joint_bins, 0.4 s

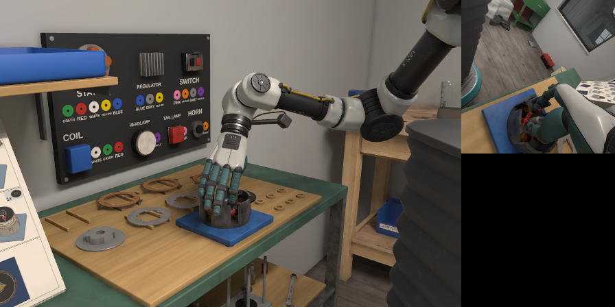R joints 4 38 106 72 -83 -64, 410 -298 71, 12 1 -99, 26 96 4, 63, tips 19 26 125, 21 68 126, 4 139 114, -16 134 108, -35 118 91. Torso joints 437. Base. Camera 505 516 405, -11 -96 -27, -99 12 1

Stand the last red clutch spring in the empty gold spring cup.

127 121 122 120 130 120 165 128 128 128 128 128 128 128 128 128 128 128 128 128 128 128 128 128 128 128
